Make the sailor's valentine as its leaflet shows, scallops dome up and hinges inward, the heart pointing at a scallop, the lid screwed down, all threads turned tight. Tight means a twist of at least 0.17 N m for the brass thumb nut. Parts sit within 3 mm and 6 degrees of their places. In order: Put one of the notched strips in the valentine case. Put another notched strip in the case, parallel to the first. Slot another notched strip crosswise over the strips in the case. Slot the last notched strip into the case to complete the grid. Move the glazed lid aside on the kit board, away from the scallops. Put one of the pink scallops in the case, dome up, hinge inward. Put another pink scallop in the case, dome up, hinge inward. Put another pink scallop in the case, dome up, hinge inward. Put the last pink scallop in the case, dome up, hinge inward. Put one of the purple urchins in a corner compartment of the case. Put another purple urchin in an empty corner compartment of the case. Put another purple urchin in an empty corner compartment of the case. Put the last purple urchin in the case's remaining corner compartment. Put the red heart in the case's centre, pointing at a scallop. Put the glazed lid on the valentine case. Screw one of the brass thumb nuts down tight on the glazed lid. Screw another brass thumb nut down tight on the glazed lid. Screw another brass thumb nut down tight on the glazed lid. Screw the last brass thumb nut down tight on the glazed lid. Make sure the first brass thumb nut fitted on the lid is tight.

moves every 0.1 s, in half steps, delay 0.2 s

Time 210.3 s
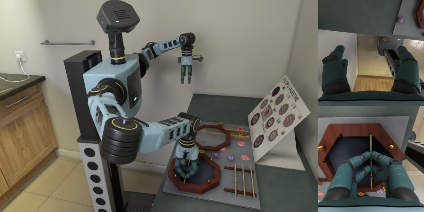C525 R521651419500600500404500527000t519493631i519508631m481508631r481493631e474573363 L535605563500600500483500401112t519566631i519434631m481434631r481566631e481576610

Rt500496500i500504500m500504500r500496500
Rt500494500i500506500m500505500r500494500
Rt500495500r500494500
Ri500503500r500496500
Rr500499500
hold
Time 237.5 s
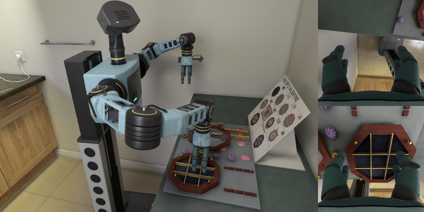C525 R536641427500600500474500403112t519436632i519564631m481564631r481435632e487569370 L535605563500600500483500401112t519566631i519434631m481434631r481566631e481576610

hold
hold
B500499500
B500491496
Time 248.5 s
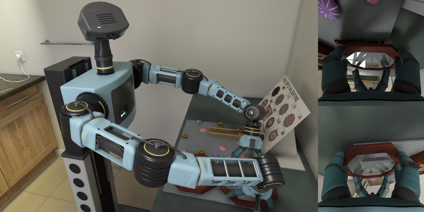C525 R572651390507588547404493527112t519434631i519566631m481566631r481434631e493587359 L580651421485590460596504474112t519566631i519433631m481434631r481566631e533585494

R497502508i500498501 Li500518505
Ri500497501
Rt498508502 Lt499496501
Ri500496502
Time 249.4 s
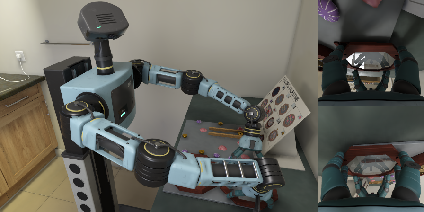C525 R572652389507588547404493527112t519434631i519568630m481566631r481434631e493587360 L580652421485590460596504474112t518566631i519435631m481434631r481566631e532586493

R491498493i500495502 L501498514500500500500i500513504
R491496491i500496501 L502496516i500510503
R493488491t500504502 L501488514i500507502
R493480493i500500499 L501478512t500499500i500503501
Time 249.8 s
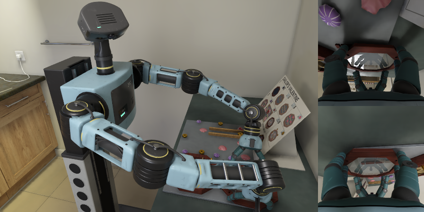C525 R571652388507588547404493526111t517437632i519564632m481566631r481434631e492588359 L581652423485590460596504474105t518564632i519443634m481434631r481566631e533586495

R495464494t501500500i500503499 L499464510t501502499i500499500
R494458497t501496498 L499458510t501503499i500496499
R496466496t501495498i500503499 L497466508t501503499i500490497
Rt501495498 Li500489497
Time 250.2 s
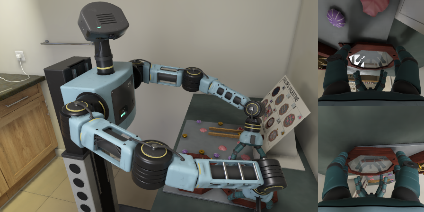C525 R571649386507588548404493526108t517440633i519564632m481566631r481434631e491586357 L582648425485590460596504474102t518564632i519446635m481434631r481566631e533584497

R496494500 Li500492497
hold
Li500498499
R496498500500500498500 L494494505500502500500
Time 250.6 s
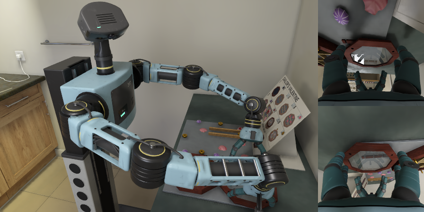C525 R571646386507588548404493526112t518434631i519566631m481566631r481434631e491584356 L582645426485590460596504474112t519566631i519436632m481434631r481566631e534582499

R496494500497500492500 L486476523502510496500
R494488501497500486500 L478456544501520494500
R494482503e488496481 L469440567503530492500e508454578
R492480501e493486489 L462432582505536489500
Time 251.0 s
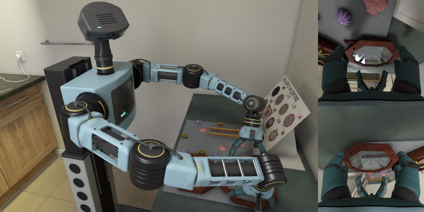C525 R571645385509588547403496526112t519434631i519566631m481566631r481434631e490584355 L581643427485591461596503471112t519566631i519434631m481434631r481566631e534581500

R494482501500500498500 L455432595505542489500
R494484501 L452432603507546489500
R494484499 L449434612507550487500
R490482497 L447434616509554487500
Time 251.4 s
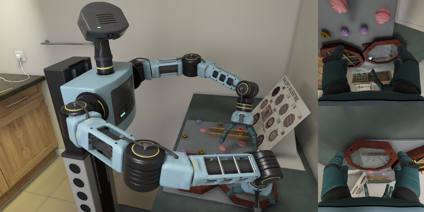C525 R570642385512588546403500526112t519434631i519566631m481566631r481434631e488582351 L574632441484593466587498452112t519566631i519434631m481434631r481566631e535572516

R485484493 L444436622509556485500
R481484494 L442438624509558485500
R479486490 L440442627509558485500
R477484490 L438444629511560487500
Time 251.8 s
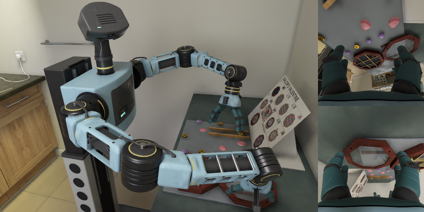C525 R569640385512588546403500526112t519434631i519566631m481566631r481434631e486580350 L565621461484596476568493427112t519566631i519434631m481434631r481566631e530566534

R477486490 L438450629511560487500
R477486490 L440452629511560487500
R479490490 L442458624511558487500
R479492490 L442462620511556487500
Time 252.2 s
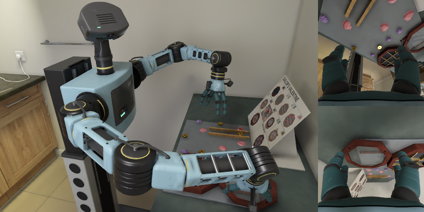C525 R565637383512588546403500526112t519434631i519566631m481566631r481434631e483579346 L554612483487598485538491408112t519566631i519434631m481434631r481566631e519564551

R481496490 L445470616509552487500
R481498490 L447476610509550487500
R481500492 L452484601509546489500
R481500492 L455490593509544489500
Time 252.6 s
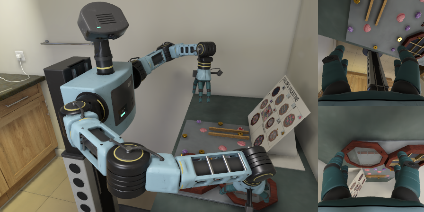C525 R562636381512588546403500526112t519434631i519566631m481566631r481434631e480578343 L545606503493600493506494400112t519566631i519434631m481434631r481566631e506567565

R483500492 L460498582507538491500
R483500490 L465504570505532493500
R487500493 L476504547504520496500
hold
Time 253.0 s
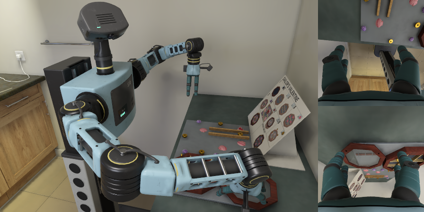C525 R559636379512588546403500526112t519434631i519566631m481566631r481434631e478578341 L537605519499600498481498402112t519566631i519434631m481434631r481566631e491573574

L497500506502504500500
hold
hold
hold
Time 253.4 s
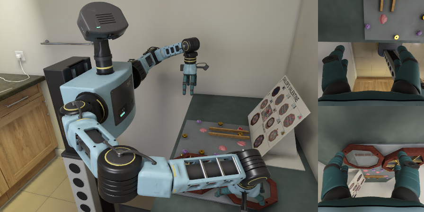C525 R558637379512588546403500526112t519434631i519566631m481566631r481434631e476578340 L535605523500600500474500403112t519566631i519434631m481434631r481566631e485576576

hold
hold
R498498502
hold
hold
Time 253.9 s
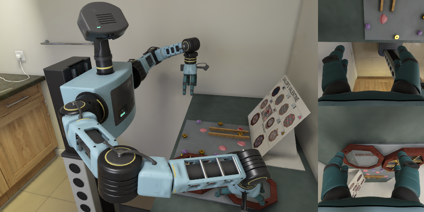C525 R558637379512588546403500526112t519434631i519566631m481566631r481434631e476578340 L535605523500600500474500403112t519566631i519434631m481434631r481566631e485576576

hold
hold
B500507503
B500519509
R498498504 B500533515
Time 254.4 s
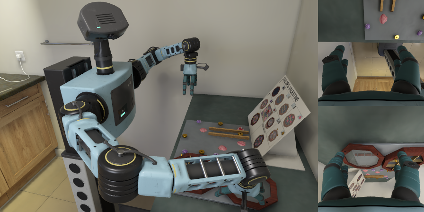C525 R558637379512588546403500526112t519434631i519566631m481566631r481434631e477578340 L535605523500600500474500403112t519566631i519434631m481434631r481566631e485576576

B500544521
B500553526
B499558528
B499560529
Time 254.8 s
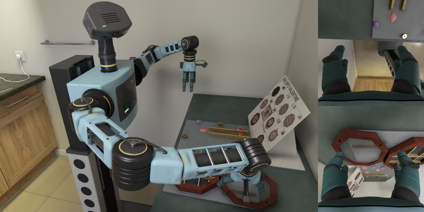C525 R564637395510588547402500522112t519434631i519566631m481566631r481434631e484578354 L535605537500600500478500403112t519566631i519434631m481434631r481566631e484576589

B499558528
B500553526
B500545521
B500534516
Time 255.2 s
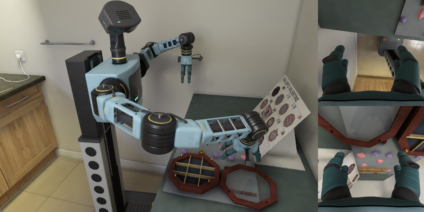C525 R575636430507588547401500514112t519434631i519566631m481566631r481434631e498578381 L534605570500600500486500401112t519566631i519434631m481434631r481566631e479576616

B500520509
L495496490502500500500
hold
hold
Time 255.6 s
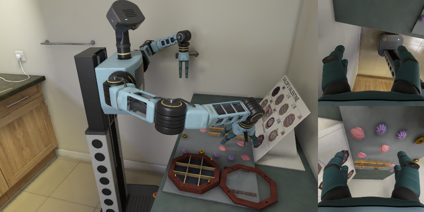C525 R579636452504588547400500509112t519434631i519566631m481566631r481434631e505578399 L532606590500600499491499400112t519566631i519434631m481434631r481566631e475576632

hold
hold
hold
hold
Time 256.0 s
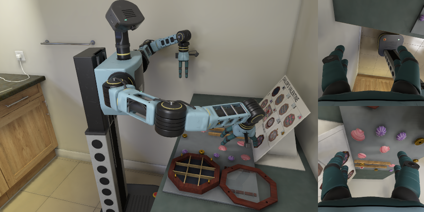C525 R579637450504588548400500509112t519434631i519566631m481566631r481434631e505578399 L532605588500600500490500400112t519566631i519434631m481434631r481566631e475576632

hold
hold
hold
hold
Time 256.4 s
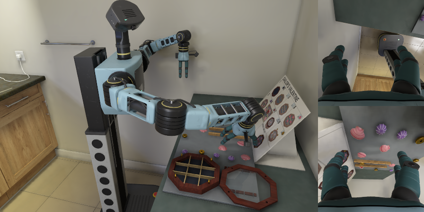C525 R579636451504588548400500509112t519434631i519566631m481566631r481434631e505578399 L532605589500600500491500400112t519566631i519434631m481434631r481566631e475576632

hold
hold
hold
hold
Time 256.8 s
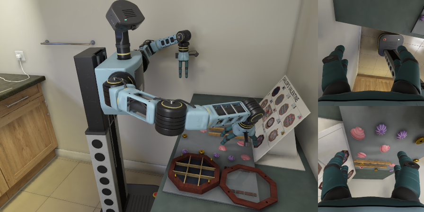C525 R579637451504588548400500509112t519434631i519566631m481566631r481434631e505578399 L532605589500600500490500400112t519566631i519434631m481434631r481566631e475576632

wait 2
R501496508494514501500t500503500i500497500m500496500r500504500
R506494518486530501500t500512500i500488500m500488500r500512500
R509492525480540504500t500512500m500488500
R511492527479544506500t500511500i500489500m500489500r500510500
R511494529479548508500t500511500i500490500m500489500r500510500
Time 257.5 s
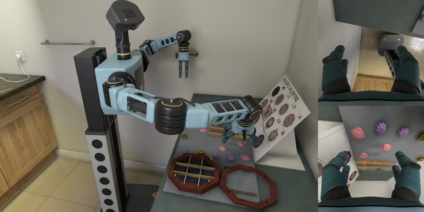C525 R580636452508590543402500520101t519442631i519559632m481559631r481441632e505577399 L532605589500600500491500400112t519566631i519434631m481434631r481566631e475576632

R513496531479550508500t500511496i500489499m500489497r500510500
R511500533479552510500t500511490i500489494m500489492r500510496
R511502533479552514500t500517482i500488487m500486485r500510490
R512504535479552516500t500514485i500484483m500485484r500514484
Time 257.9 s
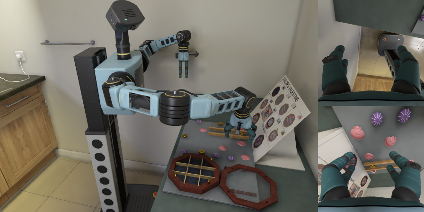C525 R583636457514595528411500547073t519456629i519546631m481545630r481453632e508573403 L532605589500600500490500400112t519566631i519434631m481434631r481566631e475576632

R512510535479552516500t500506493i500487485m500488487r500514484
R512516535481550516500t500503496i500496494m500495494r500511488
R511522533485546516500i500497496m500497497r500504495
R509528529487542515500t500501499i500499499m500499499r500499500
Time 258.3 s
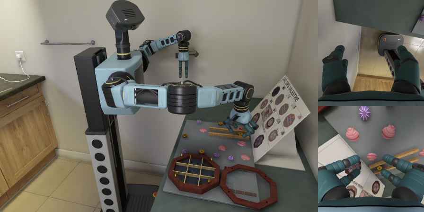C525 R585637463511599511430500572042t519471613i519529614m481529614r481469616e515569413 L532605589500600500490500400112t519566631i519434631m481434631r481566631e475576632

R507534525489538513500t500503499i500493497m500494498r500504499
R504536522493530511500t500502499i500498499m500498499r500502499
R504534516497520508500t500504498i500494498m500495498r500507497
R503532508498512504500t500499500i500502500m500502500r500499499
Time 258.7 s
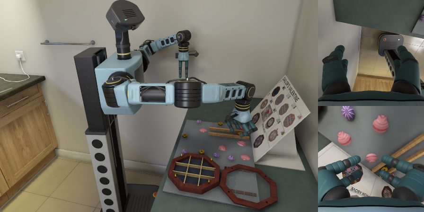C525 R587642468503600502450500587036t519474611i519526612m481525612r481473613e521571425 L532605589500600500490500400112t519566631i519434631m481434631r481566631e475576632

R500530502498508502500i500502500
R498530500r500497500
R498530498
R498530500
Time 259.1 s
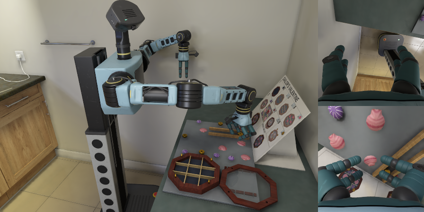C525 R587648470500600500458500591036t519474611i519526611m481526611r481474611e523575431 L532605589500600500490500400112t519566631i519434631m481434631r481566631e475576632

R498530498
R498520498
hold
hold
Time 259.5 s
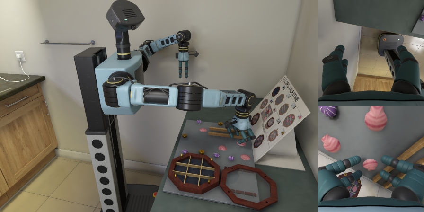C525 R587653470500600500458500591037t519474611i519527611m481526611r481473611e523578433 L532605589500600500490500400112t519566631i519434631m481434631r481566631e475576632

hold
R500512498
R502526498
R500532500
R500526500
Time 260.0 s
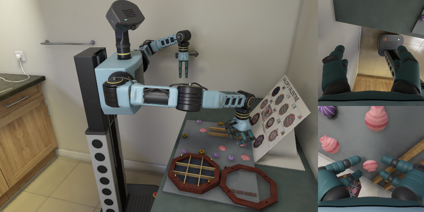C525 R587654470500600500458500591037t519474611i519527611m481526611r481473611e523579433 L532605589500600500490500400112t519566631i519434631m481434631r481566631e475576632

R498518500
R498512498
hold
hold
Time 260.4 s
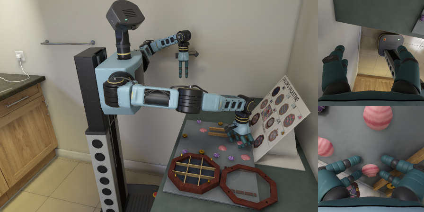C525 R588659470500600500458500591037t519474611i519527611m481526611r481473611e523582435 L532605589500600500490500400112t519566631i519434631m481434631r481566631e475576632

hold
Rt500510498i500490498m500490498r500510498
R498508498
R498508496
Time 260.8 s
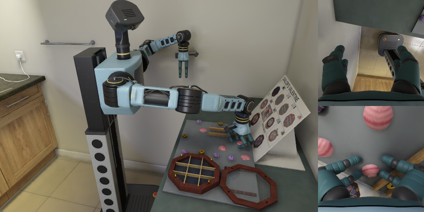C525 R588659470500600500458500591037t519474611i519527611m481527611r481473611e523582435 L532605589500600500490500400112t519566631i519434631m481434631r481566631e475576632

Rt500501499i500499499m500499499r500501499
Rt500501499i500499498m500496498r500504498
Rt500501499i500498498m500494497r500505497
hold
Rt500501499
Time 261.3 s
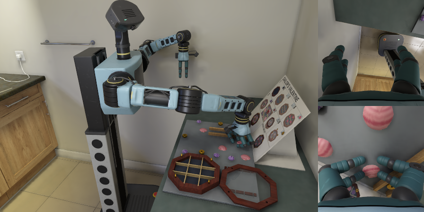C525 R588660470501600500458500591020t519483609i519518609m481521609r481479609e523582435 L532605589500600500491500400112t519566631i519434631m481434631r481566631e475576632

hold
Rr500505498
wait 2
R496496496
R496490496
R498480498
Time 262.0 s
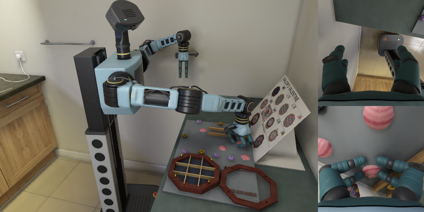C525 R588660470501600500458500591016t519484607i519516607m481521609r481479609e523582435 L532605589500600500490500400112t519566631i519434631m481434631r481566631e475576632

R494474499
R476474502
R452478505
R422484506e484460441 Le502500500
